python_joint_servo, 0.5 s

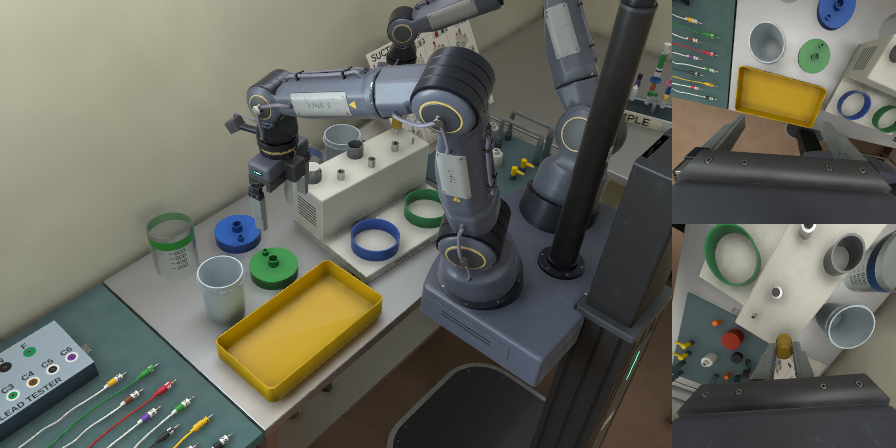R joints 4 41 23 89 -38 64 -89, 510 -140 201, 0 0 -100, 83 56 0, 23. L joints 23 0 5 104 -20 71 -2, 350 378 317, 0 -1 -100, 17 -99 0, 110. Torso joints 580. Base. Camera -383 999 1121, 52 -54 -66, -72 -70 0
right.servo_j([0.065, 0.708, 0.397, 1.555, -0.667, 1.120, -1.550])
right.gripper.move(0.023)
left.servo_j([0.406, -0.001, 0.094, 1.811, -0.347, 1.240, -0.040])
left.gripper.move(0.110)
torso.move(0.580)
base.move(0.000, 0.000, 0.000)

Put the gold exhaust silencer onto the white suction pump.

right.servo_j([0.068, 0.730, 0.386, 1.567, -0.682, 1.088, -1.540])
right.gripper.move(0.018)
